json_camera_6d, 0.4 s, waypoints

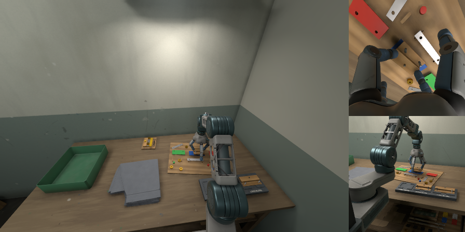R 194 259 922, 0 85 53, -100 0 -1, 62, tips 0 -41 157, 98 0 155, 0 41 157, -98 0 155. Base. Camera 772, 0 -85 -52
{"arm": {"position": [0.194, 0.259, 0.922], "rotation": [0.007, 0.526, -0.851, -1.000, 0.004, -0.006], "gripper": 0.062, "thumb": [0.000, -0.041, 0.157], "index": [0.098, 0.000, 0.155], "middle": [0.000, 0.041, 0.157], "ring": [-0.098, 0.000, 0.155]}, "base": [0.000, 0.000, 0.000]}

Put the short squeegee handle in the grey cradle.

{"arm": {"position": [0.198, 0.259, 0.881], "rotation": [0.020, 0.526, -0.850, -1.000, 0.011, -0.017], "gripper": 0.048, "thumb": [0.000, -0.027, 0.153], "index": [0.098, 0.000, 0.155], "middle": [0.000, 0.019, 0.150], "ring": [-0.099, 0.000, 0.155]}, "base": [0.000, 0.000, 0.000]}
